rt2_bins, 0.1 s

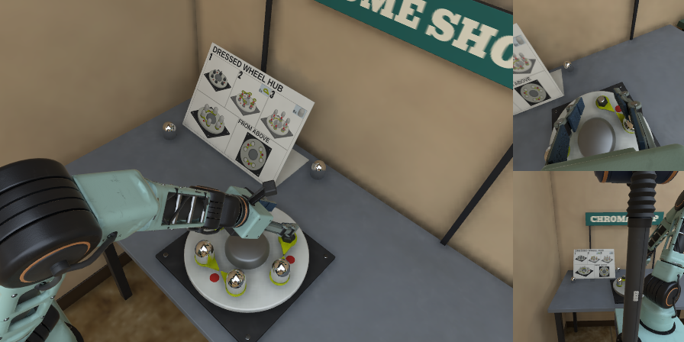R 568 -79 191, 72 -7 -69, -10 -100 1, 68. Base. Camera 113 -403 951, 50 45 -74, 71 -70 6

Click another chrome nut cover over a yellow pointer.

0 145 133 122 128 126 138 129 128 128 128
